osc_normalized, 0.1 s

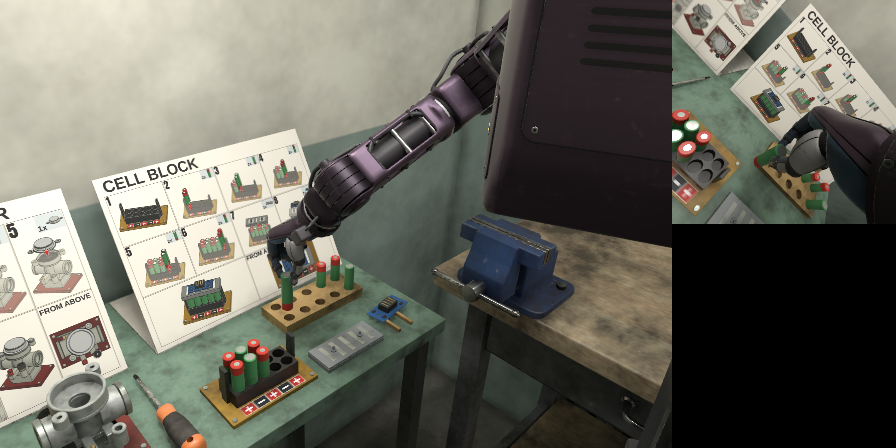R 428 -234 948, 0 0 -100, 96 -27 0, 6, tips 12 27 105, 13 53 105, 6 37 55, -8 35 50, -18 34 45. Camera 79 393 1415, 35 -81 -47, -92 -40 2

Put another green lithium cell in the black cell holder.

[-0.033, 0.124, -0.028, 0.007, 0.008, 0.029, 1.00, 0.000, 0.000, 0.000, 0.000, 0.000, 0.000, 0.000, 0.000, 0.000, 0.000, 0.000, 0.000, 0.000, 0.000, 0.000]
